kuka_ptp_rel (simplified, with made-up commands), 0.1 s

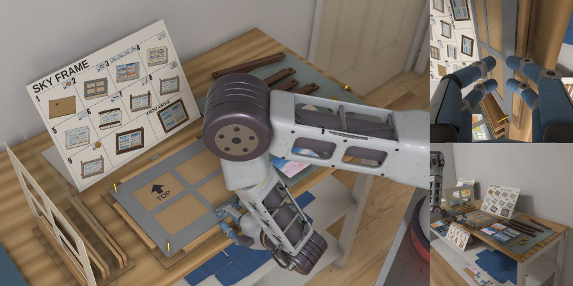R joints -26 73 134 -140 83 20, 643 45 856, 83 -30 -46, -44 16 -89, 12, tips 18 -14 146, 18 14 147, -18 14 146, -18 -14 146. Torso joints 560. Base. Camera 273 751 1919, 35 -60 -72, -86 -50 0

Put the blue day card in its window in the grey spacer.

PTP_REL {A1 0.73, A2 -2.81, A3 1.75, A4 -0.83, A5 -2.39, A6 -0.48}
GRIP(15.2)
SET_thumb({thumb_x 0.0, thumb_y -2.0, thumb_z -0.1})
SET_index({index_x 0.0, index_y 1.7, index_z 0.4})
SET_middle({middle_x 0.0, middle_y 2.1, middle_z 0.0})
SET_ring({ring_x 0.0, ring_y -3.2, ring_z 0.8})
